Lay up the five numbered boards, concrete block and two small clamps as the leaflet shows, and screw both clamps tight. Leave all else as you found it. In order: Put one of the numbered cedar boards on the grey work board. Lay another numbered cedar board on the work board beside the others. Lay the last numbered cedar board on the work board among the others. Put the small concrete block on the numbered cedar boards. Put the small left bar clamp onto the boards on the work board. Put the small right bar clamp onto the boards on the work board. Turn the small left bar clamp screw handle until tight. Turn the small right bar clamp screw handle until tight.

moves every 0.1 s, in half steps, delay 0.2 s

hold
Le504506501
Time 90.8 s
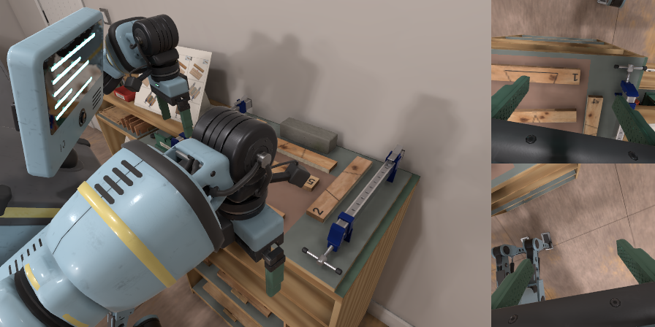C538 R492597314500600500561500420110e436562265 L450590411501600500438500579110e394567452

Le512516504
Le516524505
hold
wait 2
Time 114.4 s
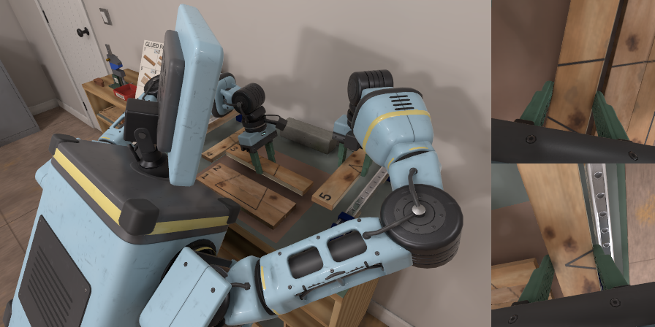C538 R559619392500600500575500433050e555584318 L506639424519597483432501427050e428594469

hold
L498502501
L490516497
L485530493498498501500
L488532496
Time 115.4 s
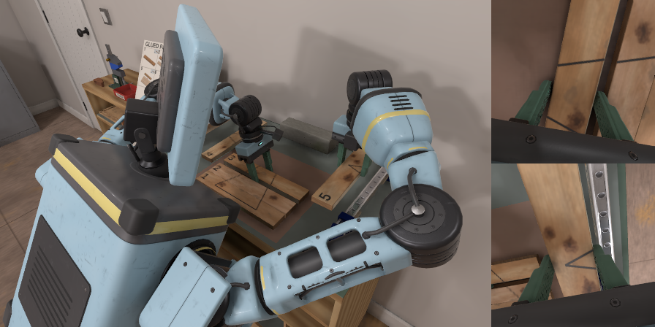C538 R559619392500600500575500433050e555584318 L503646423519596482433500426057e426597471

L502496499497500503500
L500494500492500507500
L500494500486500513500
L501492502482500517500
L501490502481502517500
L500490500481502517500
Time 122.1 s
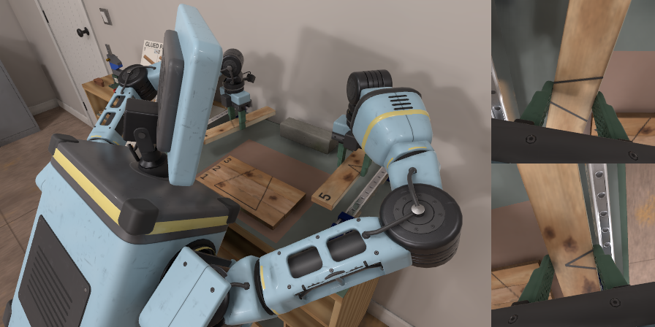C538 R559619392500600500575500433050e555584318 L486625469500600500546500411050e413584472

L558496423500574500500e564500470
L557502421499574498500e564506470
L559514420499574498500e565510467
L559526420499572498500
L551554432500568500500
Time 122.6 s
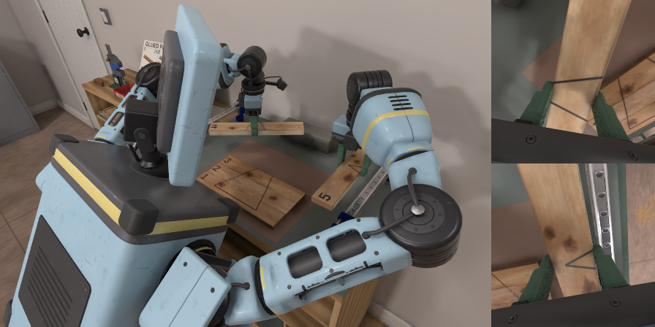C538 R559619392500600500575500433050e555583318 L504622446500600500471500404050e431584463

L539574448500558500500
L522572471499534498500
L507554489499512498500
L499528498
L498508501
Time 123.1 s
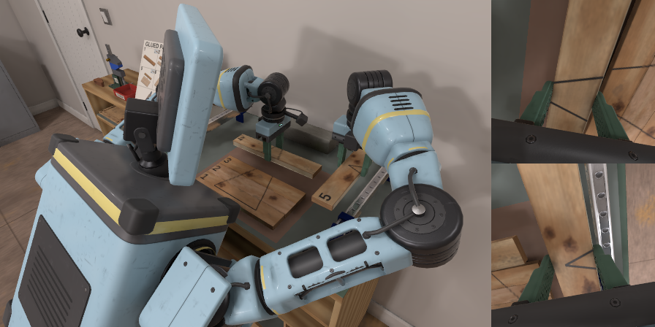C538 R559619392500600500575500433050e555583318 L512639434500600500434500425050e440593459

L500500500500500500500
hold
L499502498
L494516494
L490530489
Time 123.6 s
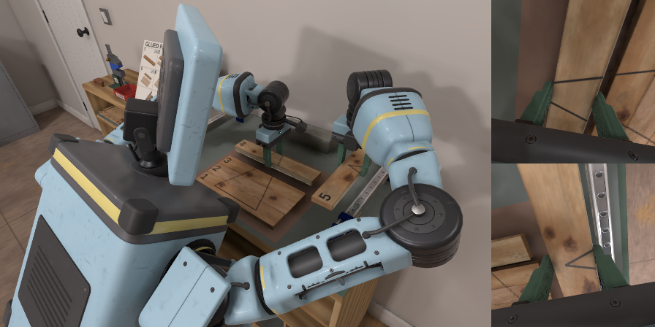C538 R559619392500600500575500433050e555583318 L512640434500600500434500425050e440594460

L491532493
L495524498500500500510
L500514500500500500507
L500504500
hold
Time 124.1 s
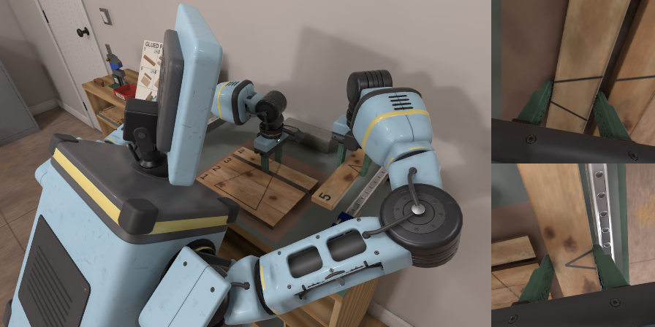C538 R559619392500600500575500433050e555583318 L511647433500600500434500425059e440597461

L500498500498500501500
L500498500495500504500
L500496500492502507500
L501492502487502511500
L500490500482500517500
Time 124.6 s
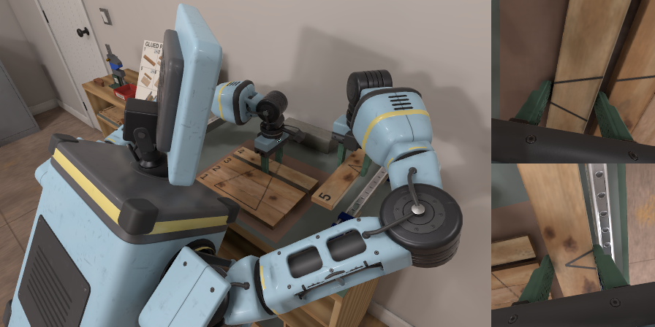C538 R559619392500600500575500433050e555583318 L511646433497600497434496425057e440597461

L502490499479500518500
L502492499481500517500
L500492500486500513500
L497494499491500510500
L494496496495500504500
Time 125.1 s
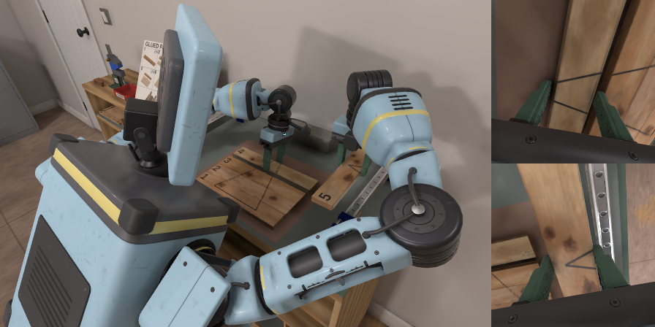C538 R559619392500600500575500433050e555583318 L511644433483597480436474428057e445600457

L493500492
L490500491
L490500489
L490500489
L490500489
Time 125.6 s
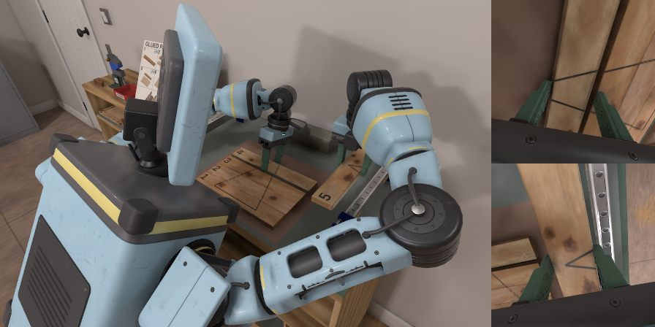C538 R559619392500600500575500433050e555583318 L509643430481596478436471429057e445601458

hold
hold
hold
L506488506511500490500e492478501
R497500503500502500500 L510474511523500481500e485462501
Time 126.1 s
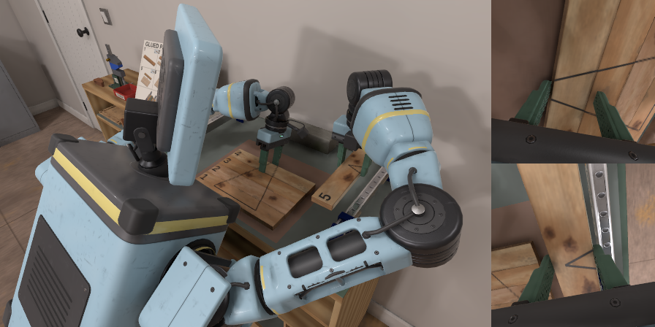C538 R559619392500600500575500433050e555583318 L508643429481596478436471428057e444601459

R485504518500512500500 L504458511518500485500e485460499
R469510540500528500500 L492452513506494494500
R452518563498548501500 L467452533501472497500
R441522580500566500500 L447454548504446499500
R437524581500574500500e473482575 L440458552506432498500
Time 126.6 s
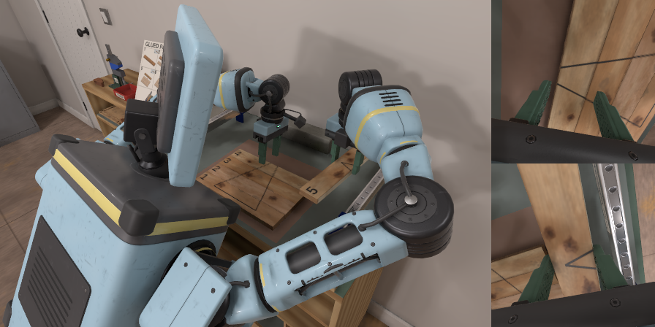C538 R551622403500600499553499415050e553582325 L504632435493599489446487417057e437592461

R439522576501578502500e474492572 L443464549508426497500
R443520575503580501500e475504574 L448470545508424499500
R443522575502578499500 L450472545507426502500
R441522575500578500500 L449470547507426502500
R438524578500578500500 L447470548507424502500
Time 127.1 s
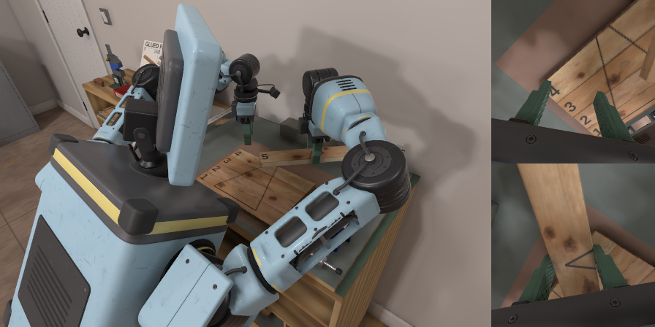C538 R535628424500600500483500402050e546581346 L489622448501600494512494401057e418584469

R436530584500574500500 L445470549508426504500e438474504
R437538581502566499500 L443470549506432504500e441474501
R456542555502540499500 L449472543505446502500
R478538529502514499500 L460478533503464503500
R495524510 L480488515501482504500
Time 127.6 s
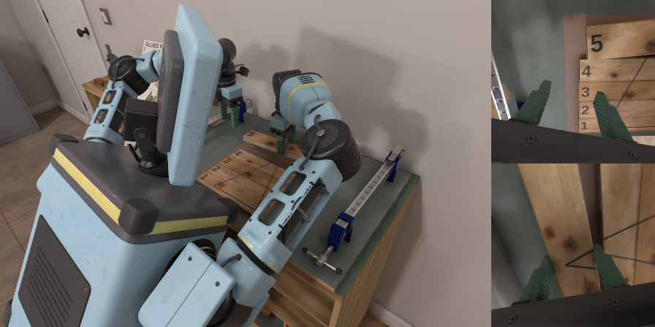C538 R521636442500600500435500424050e533583366 L476615460501600499564498423057e402578471

R501508502 L495496504501494502500
R499500498500500500500
hold
R501502497
R502516487500502500500e509496489
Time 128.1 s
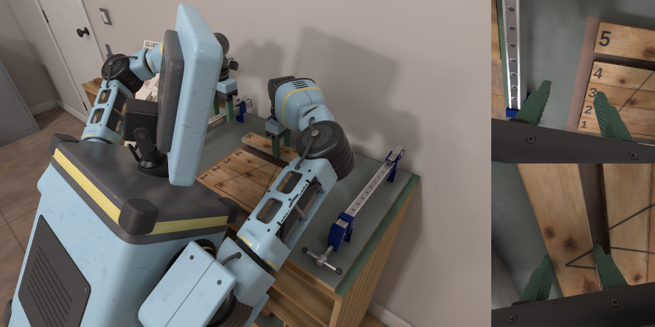C538 R520640443500600500434500425050e533585367 L473614462500600500570500429057e399577471

R500530475
R499530479501502502500
R499524492501502502510
R500516500498502501507
R500506500
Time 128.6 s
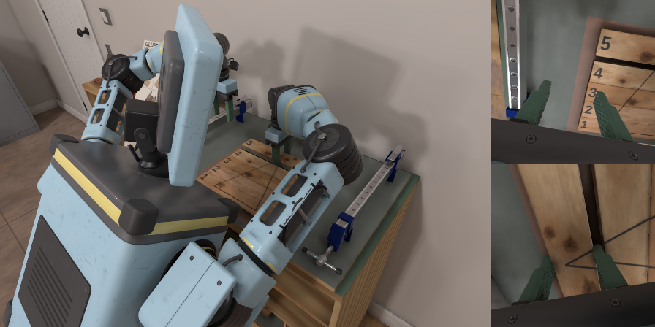C538 R521646440500600501433500426058e536586364 L473614462500600500570500428057e400577471

hold
hold
R500498500497500503500
R501496502492500507500
R501494502487500511500
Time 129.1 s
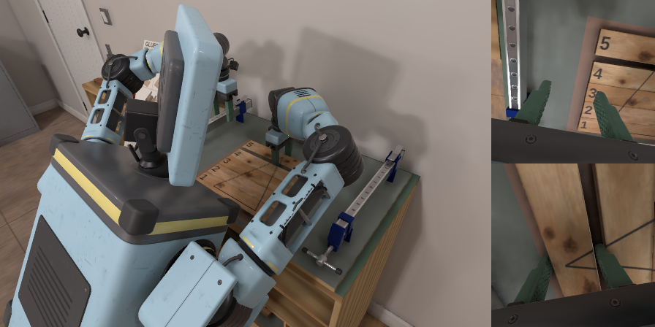C538 R521646440499600499432498426057e536587365 L473614462500600500570500428057e400577471

R500490500482500517500
R500490500479500518500
R500492500481500517500
R500492500486500513500
R500494500490500508500
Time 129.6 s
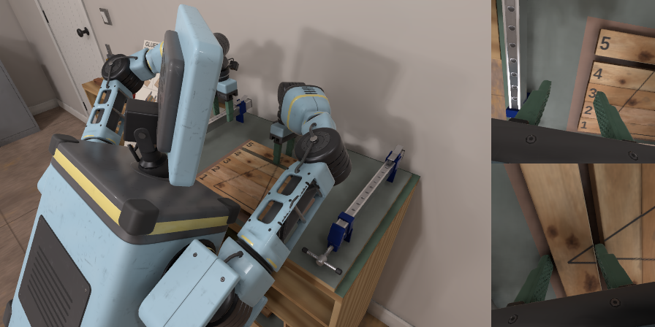C538 R521644440484597483434477428057e532592372 L473614462500600500570500428057e400577471

R496496495493498504500 L500500500
R490500491
R492500488500500500500
R490500489
R490498489e506486492
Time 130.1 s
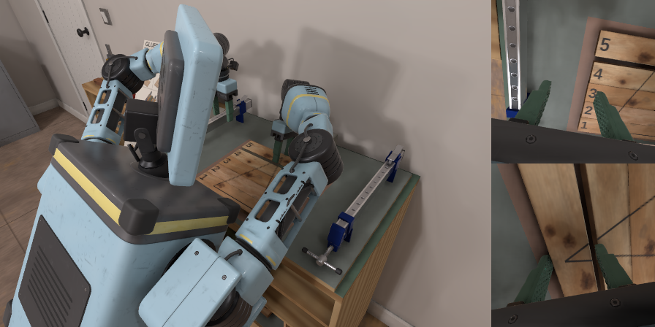C538 R519643438480596478436470429057e531593373 L473614462500600500570500428057e400577471

R490500491
R496500493
hold
hold
hold
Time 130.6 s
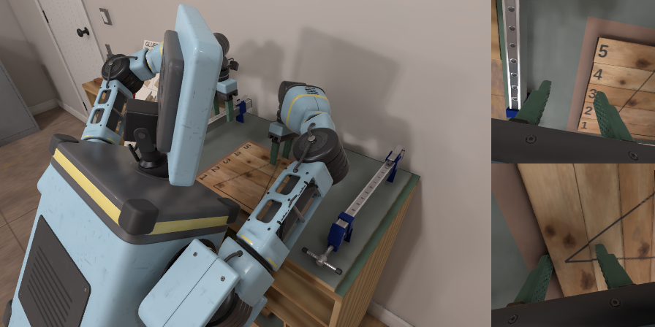C538 R517643436480596478436471429057e532591371 L473614462500600500570500428057e399577471

R504488507513500489500
R511472513523500480500
R515456507518500485500
R524450502507502496516
R561446500509508501500
R599446500516514505500
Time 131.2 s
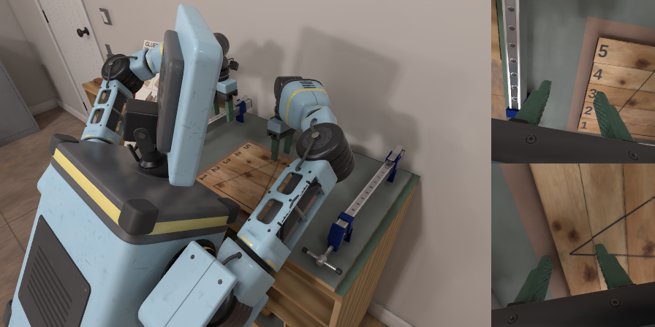C538 R521635438490599490433486427057e533585367 L473614462500600500570500428057e399577471

R620448497522520507500e531492462
R622450498523522507500
R623450502525522504500
R619456501522520503500
R595466499518514502500
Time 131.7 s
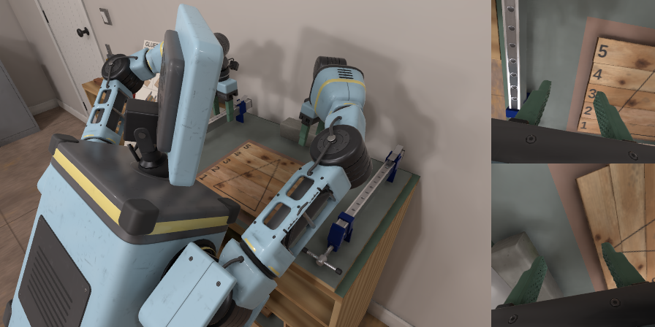C538 R552620437485598511422495438073e540584359 L473614462500600500570500428057e399577471

R567476498511508501500
R534488501504504499500
hold
R500500500
hold
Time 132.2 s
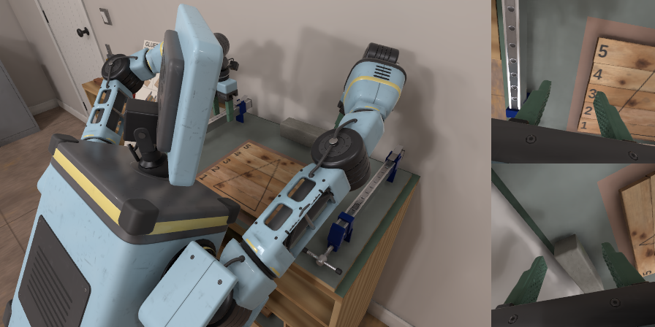C538 R567615437485597521417500444073e538586362 L473614462500600500570500428057e399577471

B500500501
B499500511
B497501528
B495501544
R496498501500500500500 B494501554
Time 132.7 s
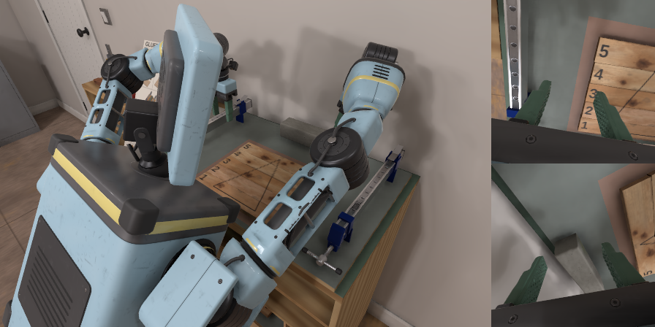C538 R565615440485597521418500442073e537586366 L471614463500600500571500430057e394577470

B494501556
B495501549
B496501535
B498501516
hold
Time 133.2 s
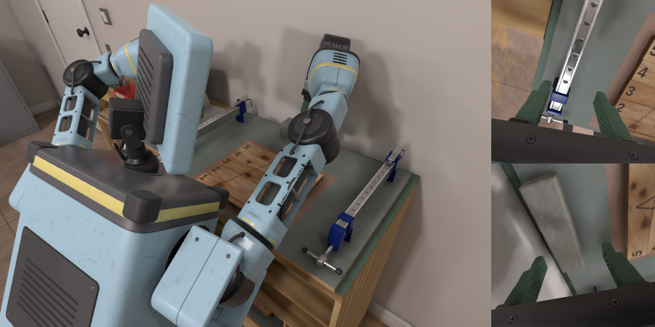C538 R539615465481597517432500427073e528586386 L442614469500600500584500446057e368577462

hold
hold
R498500501
hold
hold
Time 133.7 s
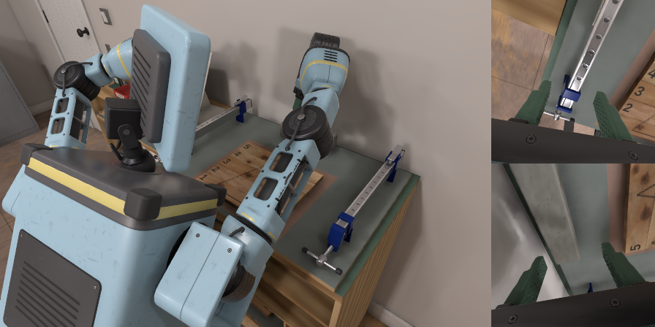C538 R539615465481597517432500427073e527586386 L442614469500600500584500446057e368577462

hold
R510518503
R517536507
R525548510
R525554510
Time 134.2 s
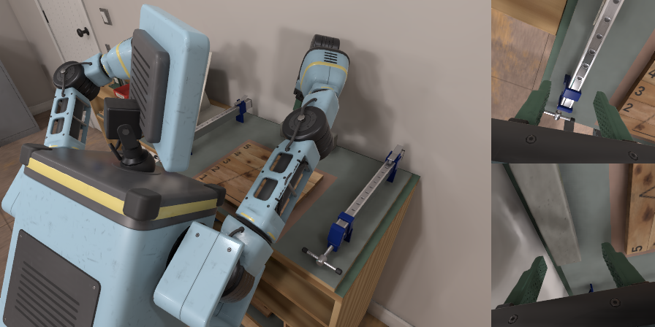C538 R540618466481597517432500427073e528588386 L441614469500600500584500446057e367577462

R520558508
R514560504
R507560502
R501558502
R498548501
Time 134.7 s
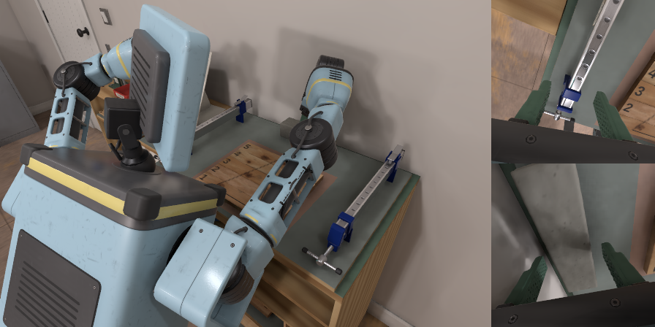C538 R545636468481597517432500427073e533596386 L442614469500600500584500446057e367577462

R500532500e510504492
R500516500e504502494
Re501502497
hold
R500498500500498500460
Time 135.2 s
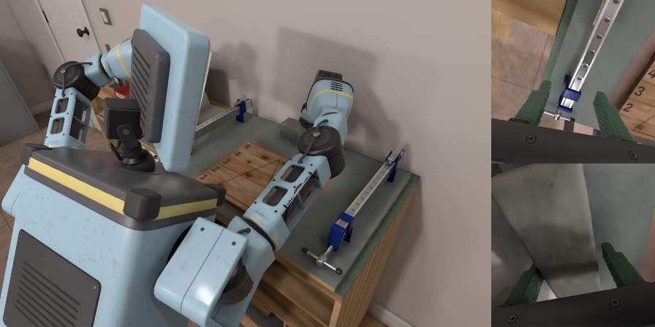C538 R545642468481597517432500427073e536599384 L441614470500600500584500446057e367577462

R499500498500498500460
R500500500500500500460
R499500498500500500490
R499500498500500500490
R499500498500500500490
hold
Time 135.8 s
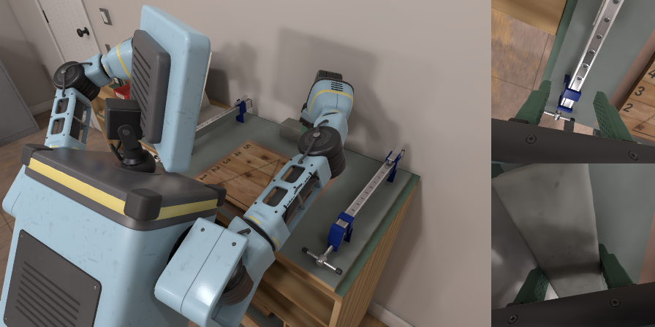C538 R545642468481597518432500426058e536598384 L442614470500600500584500446057e368577462

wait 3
R497476497500498500500 L513522502500504500497
R490456491500492500500 L526544508500510500500
R470446468501476502500 L534550520500514500500
R451446443503458501500 L538546529500516500500
R440460430502446499500e539468442 L539548533500516500500
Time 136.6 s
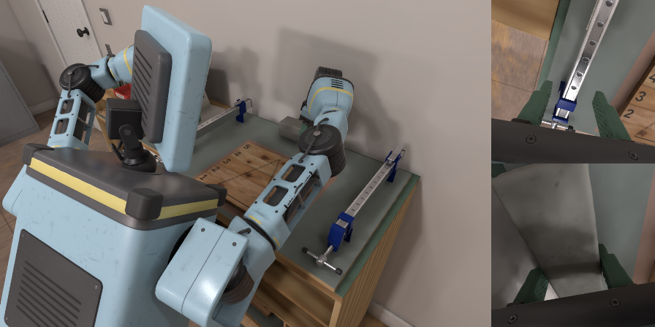C538 R542637465479597515439499421058e537596382 L447621472500600500580500441054e372581464

R433470424503434501500e536480450 L542554541501512497500
R430480419501426502500e531492455 L535556541501506497500
R430482419501422502500e523492462 L522548526
R431480418500420500500e515488469 L510532509502502499460
R431480418500420500500e511492477 L503516501502500499460
